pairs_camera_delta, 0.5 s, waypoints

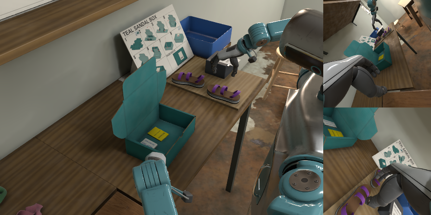R 265 -150 1295, 5 68 73, -93 -25 29, 63, tips 15 11 125, 21 88 126, 4 89 125. L -24 201 838, -15 66 73, -9 73 -68, 40, tips 15 -19 125, 21 -74 126, 4 -74 125. Base. Camera 853, -1 -78 -62

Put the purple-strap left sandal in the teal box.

R: position x=+21 y=-1 z=+44 rotation rx=+0.8 ry=+10.8 rz=+7.1 grip=+9 thumb thumb_x=+0 thumb_y=-8 thumb_z=+0 index index_x=+0 index_y=+2 index_z=+0 middle middle_x=+0 middle_y=+2 middle_z=+0 | L: position x=+0 y=+0 z=+1 grip=-1 thumb thumb_x=+0 thumb_y=-1 thumb_z=-1 index index_x=+0 index_y=+0 index_z=-1 middle middle_x=+0 middle_y=+0 middle_z=+0 | base forward=+0 left=+0 turn_left=+0.0
